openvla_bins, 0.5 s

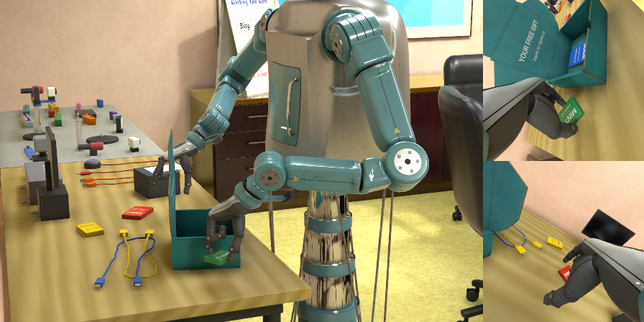R -197 75 2111, -11 99 -3, -97 -11 -23, 51, tips 16 2 125, 15 91 126, 6 44 74. L -47 201 1665, -16 99 -1, 79 12 -60, 26, tips 15 -18 124, 15 -73 126, 6 -45 63. Base. Camera 1416, -2 -97 -23

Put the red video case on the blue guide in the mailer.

85 136 162 102 191 122 135 128 128 128 128 128 128 128 128 128 128 128 128 128 128 128 29 128 133 128 128 124 129 128 128 130 128 128 128
